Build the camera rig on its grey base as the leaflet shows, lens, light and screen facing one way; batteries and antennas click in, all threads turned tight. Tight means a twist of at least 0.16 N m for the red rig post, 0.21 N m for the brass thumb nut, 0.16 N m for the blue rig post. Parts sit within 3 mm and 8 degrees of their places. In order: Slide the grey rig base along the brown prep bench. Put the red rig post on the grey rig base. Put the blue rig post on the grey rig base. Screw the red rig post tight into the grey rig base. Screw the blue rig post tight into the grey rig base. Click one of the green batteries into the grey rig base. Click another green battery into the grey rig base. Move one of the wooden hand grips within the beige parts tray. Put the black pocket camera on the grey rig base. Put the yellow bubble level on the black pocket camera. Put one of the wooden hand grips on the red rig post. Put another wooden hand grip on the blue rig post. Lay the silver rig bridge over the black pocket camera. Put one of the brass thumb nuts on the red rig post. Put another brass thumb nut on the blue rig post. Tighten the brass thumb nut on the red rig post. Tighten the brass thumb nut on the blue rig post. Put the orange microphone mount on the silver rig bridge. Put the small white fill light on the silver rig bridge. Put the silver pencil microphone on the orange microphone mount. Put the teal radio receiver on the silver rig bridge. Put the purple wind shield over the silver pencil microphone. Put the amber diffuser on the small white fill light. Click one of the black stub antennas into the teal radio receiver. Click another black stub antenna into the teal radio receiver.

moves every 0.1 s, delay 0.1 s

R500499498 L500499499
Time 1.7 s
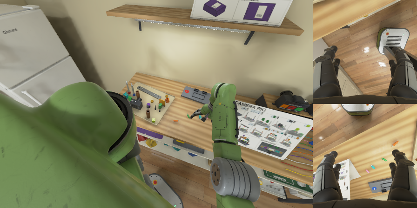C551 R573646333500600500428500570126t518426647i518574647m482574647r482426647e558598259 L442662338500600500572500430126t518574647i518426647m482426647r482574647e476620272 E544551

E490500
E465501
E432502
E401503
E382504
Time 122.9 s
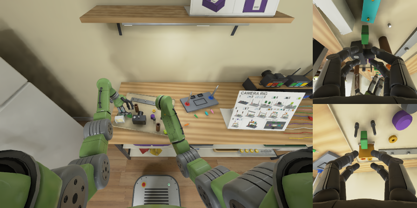C552 R521671372514587548404500528028t518478647i518522647m482522647r482478647e540641273 L451673367545588487527500596028t518522647i518478646m482478647r482522647e441614300 E500552

hold
hold
hold
R499511498501499500500 L500512498
R499524497501498500500 L500524498
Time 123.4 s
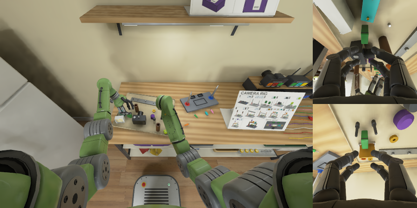C552 R522675372514587548404500527028t518478647i518522647m482522647r482478647e540641273 L452677367545588487527501596028t518522647i518478646m482478647r482522647e440615300 E500552

R500525497 L500525498501500500500
R500518498 L500518499
R501510498 L500509498
R501503499
L500499498
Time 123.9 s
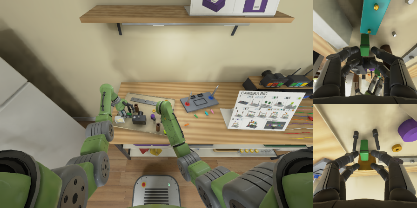C552 R521682371513586549403500526028t518478647i518522647m482522647r482478647e541643270 L451683367545588488527500596028t518522647i518478646m482478647r482522647e440618299 E500552

hold
Rt500503500i500497500m500496500r500503500 Lt500497500i500502500m500503500r500497500
Rt500509500i500491500m500491500r500509500 L501500499t500492500i500508500m500508500r500491500
R500500499t500504499i500495499m500495499r500505499 L502501498t500496500i500504500m500503500r500497500
Rt500514495i500479492m500479492r500521492 Lt500491496i500514495m500514495r500486495
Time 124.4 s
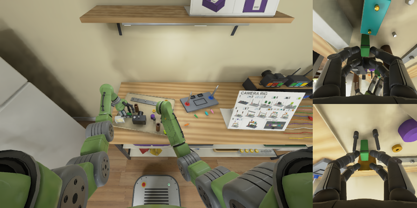C552 R521682371513586549403500526018t518483647i518517647m482516647r482483647e541643270 L451684367545588488527500596018t518517647i518482647m482483647r482517647e440619299 E500552

Rt500525487i500465480m500465480r500535480 Lt500480490i500529485m500529485r500471485
Rt500533481i500456470m500458471r500542471 Lt500469482i500542472m500541472r500459472
R501499499t500532481i500458471m500468476r500532477 Lt500469482i500543472m500534476r500466476
Rt500532481i500457471m500468477r500532477 Lt500469482m500532478
R501495499 L501495499r500469478
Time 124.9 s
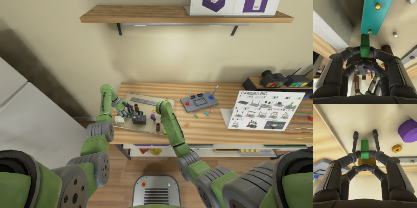C552 R521682371513586548403500526013t518486645i518515645m482505642r482495642e541643270 L452684366545588487527500596013t518514645i518485645m482495641r482505641e440619299 E500552

R501474501 L502478499
R500451505 L506461499
R500442513 L518457498
R499443520 L530463498
R499446523 L535472499
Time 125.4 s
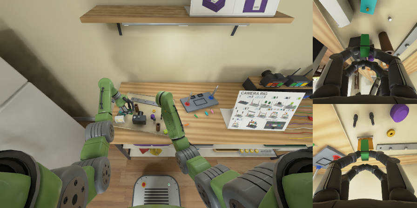C552 R521659377513586549403500526013t518486645i518515645m482505642r482495642e538636280 L459667367545589488527499596013t518514645i518485645m482496641r482505641e444614298 E500552

R500450523 L534479499
R500461518 L528486499499500499500
R500473511 L519491499
R500486504 L510495498
hold
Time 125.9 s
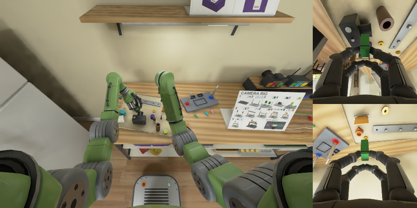C552 R521642385513587548403500526013t518486645i518515645m482505642r482495642e534626292 L471661366545588487527500596013t518514645i518485645m482496641r482505641e449611297 E500552

hold
R500499499
hold
B503495500
B509485500
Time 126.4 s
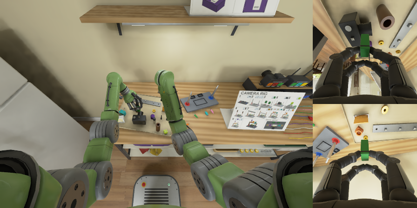C552 R521641386513586549403500526013t518486645i518515645m482505642r482495642e535626292 L472660367546588487527500596013t518514645i518485645m482496641r482505641e450611297 E500552

B515474501
B520464501
B525456500
B529450500
B531447500
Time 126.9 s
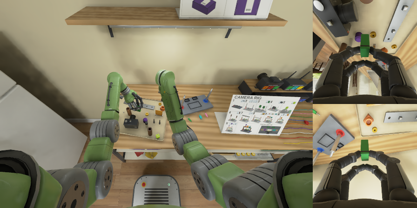C552 R521642386513587548404500526013t518486645i518515645m482505642r482495642e532626290 L472661367545588487527500596013t518514645i518485645m482496641r482505641e446611296 E500552

B531446501
B531447501
B529449501
B527453500
B523460500
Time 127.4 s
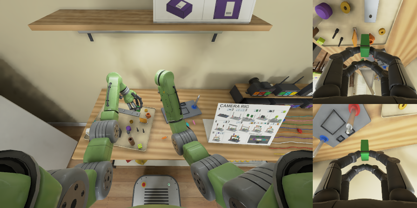C552 R520642385513586548403500526013t518486645i518515645m482505642r482495642e534626291 L471661366545588487527500596013t518514645i518485645m482496641r482505641e448611296 E500552

B519468500
B513477500
B507488500
hold
hold
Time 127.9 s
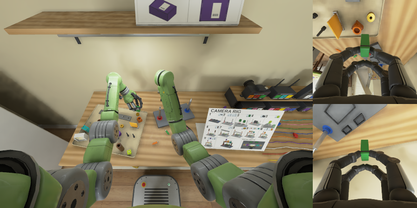C552 R520642385513586549403500526013t518486645i518515645m482505642r482495642e533626291 L470660366545588487527500596013t518514645i518485645m482496641r482505641e448611296 E500552

hold
hold
hold
hold
hold
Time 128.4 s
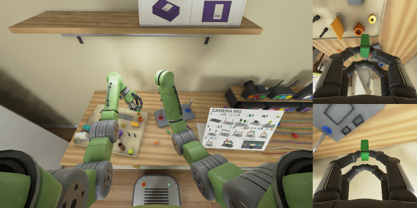C552 R521642385513586548404500526013t518486645i518515645m482505642r482495642e534626292 L471661366545588487527500596013t518514645i518485645m482496641r482505641e449611297 E500552

hold
hold
hold
R513516500500516500500
R527534502500532500500
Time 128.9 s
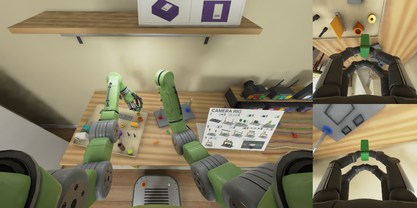C552 R525647386521587545409500542013t518486645i518515645m482505642r482495642e535627292 L471660366546588487527500596013t518514645i518485645m482496641r482505641e449611297 E500552

R532540503501538500500
R532539503501539500500
R531539502500538500500
R530537502501536499500
R524529501501529499500
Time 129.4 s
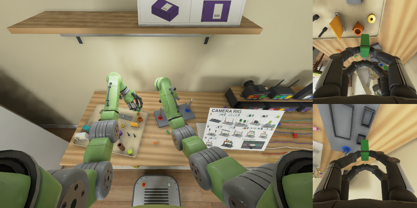C552 R540667387545586524453500588013t518486645i518515645m482505642r482495642e535624298 L471661366545588487527500596013t518514645i518485645m482496641r482505641e449611297 E500552

R517520500501521500500
R510510499501511501500
hold
R500498498500500500500
hold
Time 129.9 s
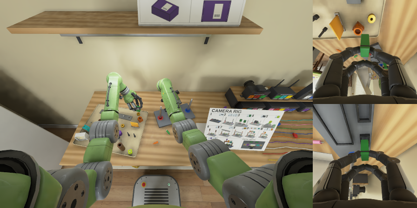C552 R545672387549586515471500596013t518486645i518515645m482505642r482495642e535621303 L471660366545588487527500596013t518514645i518485645m482496641r482505641e449611297 E500552

hold
hold
R501502500501500499500
R501504500
R500504499500500499500
